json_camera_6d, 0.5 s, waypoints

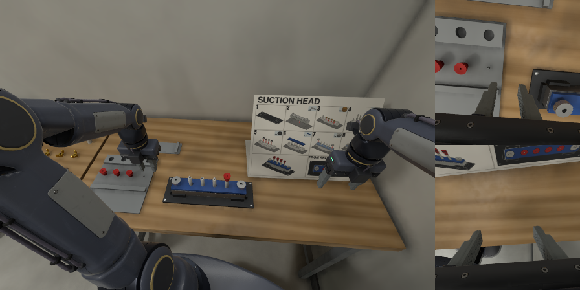R 338 111 562, 0 67 74, 100 4 -4, 79. L -237 76 677, 1 67 74, 100 5 -5, 32. Base. Camera 632, 0 -67 -74
{"right": {"position": [0.338, 0.111, 0.562], "rotation": [0.059, -0.741, 0.669, 0.998, 0.043, -0.039], "gripper": 0.079}, "left": {"position": [-0.237, 0.076, 0.677], "rotation": [0.071, -0.738, 0.671, 0.997, 0.049, -0.052], "gripper": 0.032}, "base": [0.000, 0.000, 0.000]}

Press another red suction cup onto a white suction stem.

{"right": {"position": [0.338, 0.111, 0.562], "rotation": [0.059, -0.741, 0.669, 0.998, 0.043, -0.040], "gripper": 0.079}, "left": {"position": [-0.324, 0.082, 0.710], "rotation": [0.071, -0.740, 0.668, 0.997, 0.054, -0.045], "gripper": 0.032}, "base": [0.000, 0.000, 0.000]}
